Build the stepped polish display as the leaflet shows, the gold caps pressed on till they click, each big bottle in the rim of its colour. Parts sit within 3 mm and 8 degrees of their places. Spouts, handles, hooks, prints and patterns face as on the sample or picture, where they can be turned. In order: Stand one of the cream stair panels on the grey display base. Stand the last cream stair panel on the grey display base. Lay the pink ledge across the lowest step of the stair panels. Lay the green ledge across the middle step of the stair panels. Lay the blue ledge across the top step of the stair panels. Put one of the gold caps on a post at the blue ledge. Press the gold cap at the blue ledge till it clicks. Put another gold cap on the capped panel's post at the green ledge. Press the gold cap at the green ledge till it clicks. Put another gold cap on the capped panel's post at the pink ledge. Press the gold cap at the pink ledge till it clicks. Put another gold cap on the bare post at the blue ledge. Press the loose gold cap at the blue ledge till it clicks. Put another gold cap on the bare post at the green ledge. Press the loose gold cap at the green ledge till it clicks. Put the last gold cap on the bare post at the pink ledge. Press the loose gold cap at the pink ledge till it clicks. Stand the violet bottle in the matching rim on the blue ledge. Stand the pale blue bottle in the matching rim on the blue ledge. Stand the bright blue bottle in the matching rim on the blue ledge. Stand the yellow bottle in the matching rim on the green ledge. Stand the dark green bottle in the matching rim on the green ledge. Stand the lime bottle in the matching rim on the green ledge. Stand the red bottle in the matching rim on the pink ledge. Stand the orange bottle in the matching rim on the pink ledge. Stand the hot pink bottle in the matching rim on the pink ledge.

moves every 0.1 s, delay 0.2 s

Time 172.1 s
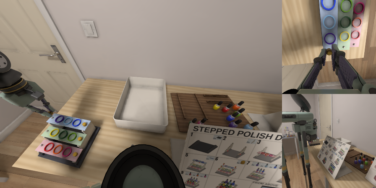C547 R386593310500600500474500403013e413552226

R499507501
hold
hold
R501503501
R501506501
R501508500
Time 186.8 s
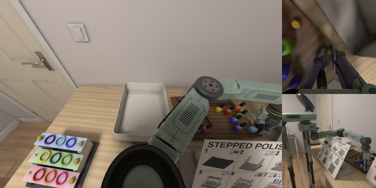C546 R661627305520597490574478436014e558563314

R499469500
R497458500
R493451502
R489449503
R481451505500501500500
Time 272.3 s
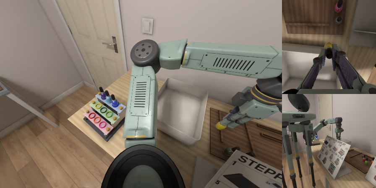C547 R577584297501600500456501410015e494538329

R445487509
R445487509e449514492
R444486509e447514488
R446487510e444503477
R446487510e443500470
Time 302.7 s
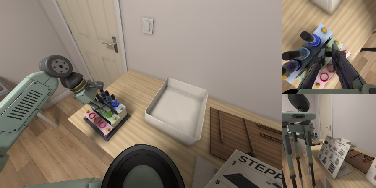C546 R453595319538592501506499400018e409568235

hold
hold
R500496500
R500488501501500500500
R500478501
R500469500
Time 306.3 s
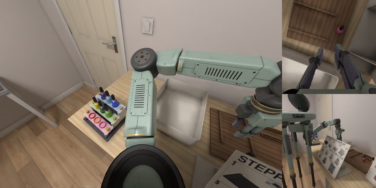C547 R604590287521598495481499402031e511544331

R555504490501503500500e553501483
R556505490501502500500
R555505490501502500500
R555505490501502500500
R556505490500502500500
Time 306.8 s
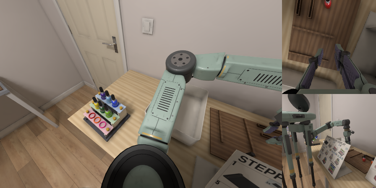C546 R633592281518598495476499403031e540545321

R557505490500502501500
R556508490501502500500
R553512490501502500500
R544517492
R534522495
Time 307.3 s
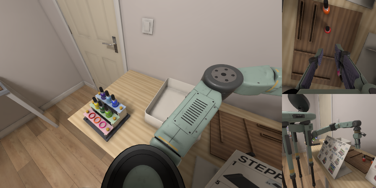C546 R659595275516599494473499404031e565550302

R520522498
R509518501
R503511502501500499500
R500505501
hold
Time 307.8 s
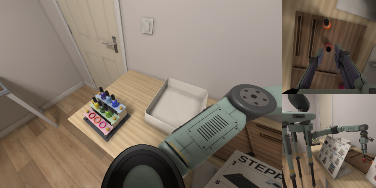C547 R671605273516599495472499404031e573556293

hold
hold
R500506500
R500512499
R500518500
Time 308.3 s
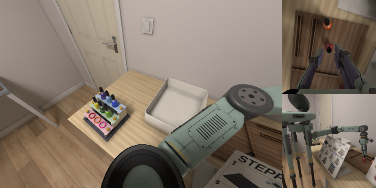C546 R671606273516599495472500404031e573556294

R501519500
R500515500
R500510500
hold
hold
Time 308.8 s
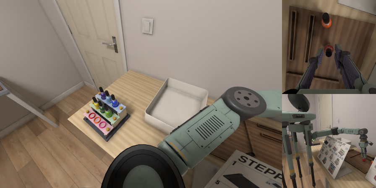C546 R671614273516599495472500404031e573560295

R500500500500500500469
hold
hold
hold
hold
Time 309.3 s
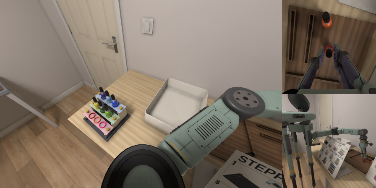C546 R671614273516599495472500404018e573560295

hold
hold
hold
hold
hold
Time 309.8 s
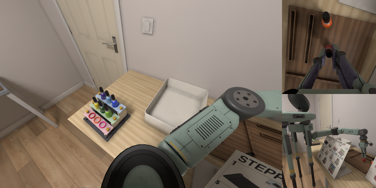C546 R671614273516599495472500404015e573560295

R499492500
R496484502
R486475510
R474472519
R463474527
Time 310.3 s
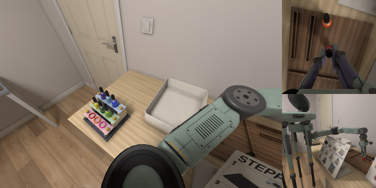C546 R669609274516599495472500404015e571557298

R456482529
R452487531
R451488531
R451489530
R451489529
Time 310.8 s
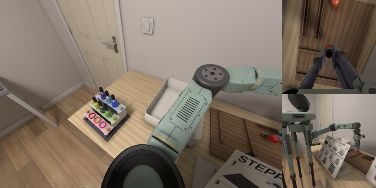C547 R646598289517598495472500404015e550550317

R450489529
R450489528
R449489527
R449489526
R449489525
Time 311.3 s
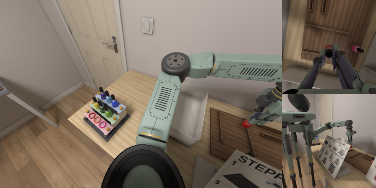C547 R620593304517598495472500404015e523546329

R449489524e450503509
R448489524
R446489523
R446490521
R446489521
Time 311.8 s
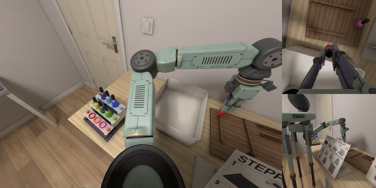C547 R593587317517598495472500404015e496547333

R446489519
R445489518
R445489516
R444489516
R445489514e453501479
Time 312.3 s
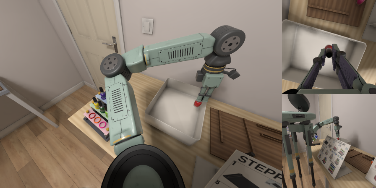C547 R561581328517598495472500404015e468550329

R444489513e453495473
R443488511e454496470
R443489509e456492465
R443489508e459493463
R443489506e462490459
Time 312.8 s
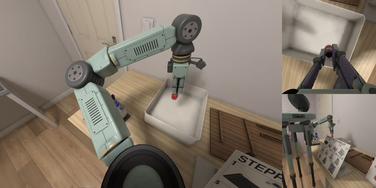C547 R535575333517598495472500404015e444549315

R443489505e466496461
R444489504e470495460
R443489502e473495458
R442488500e476491455
R444489498e480493457
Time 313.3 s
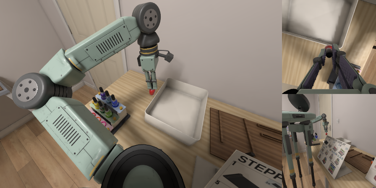C547 R505569335517598495472500404015e425546293

R442489497e483492456
R444489496e487493459
R444489494e491490459
R443492492e493492460
R444494491e495492461
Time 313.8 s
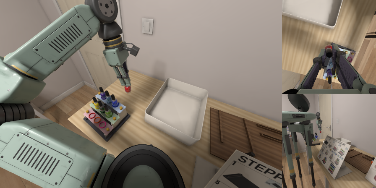C547 R475564333517598495472500404015e417543270

R444498489e496495463
R443503487e495502467
R445512487e497502467
R448520487e497504468
R456530487e499503469
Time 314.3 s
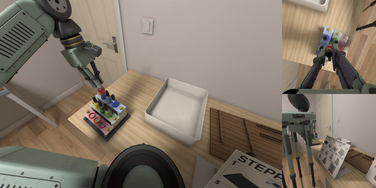C546 R445564327518598495472500404015e414542251

R463539488e497511473
R471547491e495518479
R480549494500500501500e498511482
R489545496e499508486
R495537497e498510491
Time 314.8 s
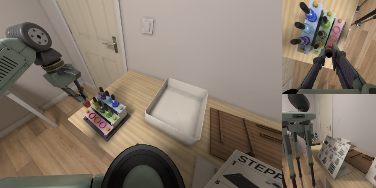C547 R427586322517598495472500404015e413547238

R498526500
R499515500
R500507500
hold
hold
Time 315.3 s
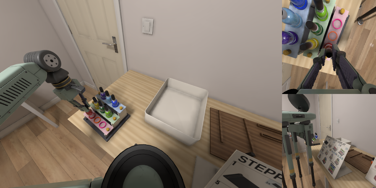C547 R425598321517598495472500404015e412551235

hold
R500502501500500499500
R499505501
R499508501500500499500
R500508500
R500507500
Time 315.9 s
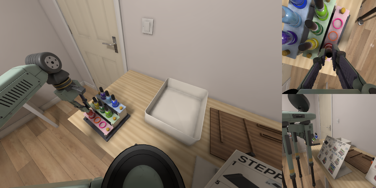C547 R425600322518598495472500404015e411553235

R500506500
hold
R500501500
hold
hold
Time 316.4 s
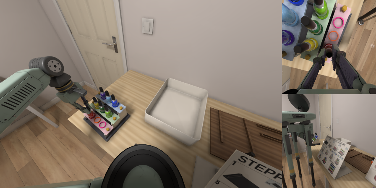C546 R425603322518598495472500404015e411554235

R500500500500500500511
hold
hold
hold
hold
hold
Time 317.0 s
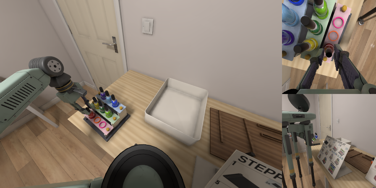C546 R425603322518598495472500404027e411554235

R500496500
R500488500
R501475500
R502462500
R509455501
R521456502
R535465502500499500504e509475507
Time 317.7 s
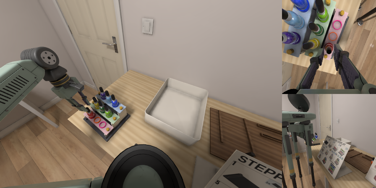C546 R427588322518598495472500404027e413547237

R546475503e506483509
R553485503500498499500e501495515
R555493503499497499500e499498517
R556498503499497499500e501495518
R557501504500497499500e499501524
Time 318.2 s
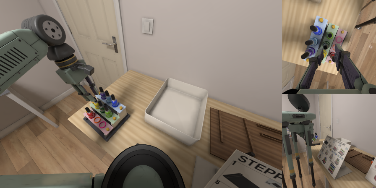C546 R448576323518598496475500403031e415540243

R557504504500496498500e499502526
R557507504500496498500e500503531
R557508503500496499500e502502535
R556508504500496499500e503505540
R556507504500496498500e506506544
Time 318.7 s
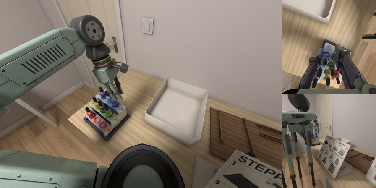C546 R478577325518598496481500402031e416539258

R556507504500496498500e509509549
R556507504500496498500e514503548
R556507504500496499500e518503550
R557507504501495499500e523507554
R557508504501495498500e528506552
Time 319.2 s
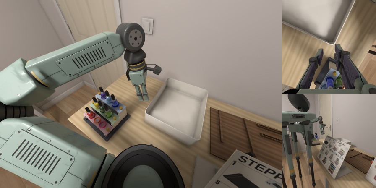C546 R510581327520598497489499401031e422541283

R557508504500496498500e532504550
R556507504500496499500e536502547
R556507504500496499500e540504545
R556507504501496499500e543505542
R557507504501495498500e546502537
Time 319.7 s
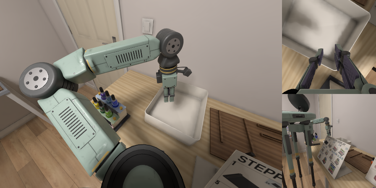C546 R537585328520598499496499400031e441543309

R557507504500495498500e549508536
R557507505500496499500e551505531
R556507505501496499500e551498523
R557507505501496499500e551497519
R556506504501496498500e553511520
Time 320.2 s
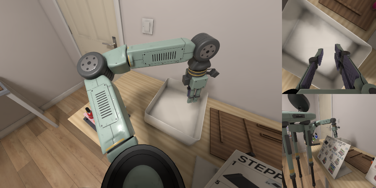C547 R570589330522598500505499400031e467544326

R557508505501497499500e554513517
R556508505501497499500
R556507505501497499500
R554506505501497499500
R549507505500498499500
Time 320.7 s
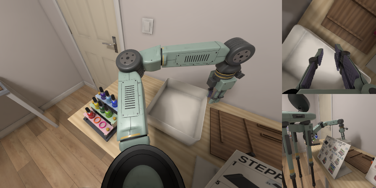C547 R596592332522597502510500400031e496546333

R541506504
R531504504501499499500
R520502503
R511502503
hold
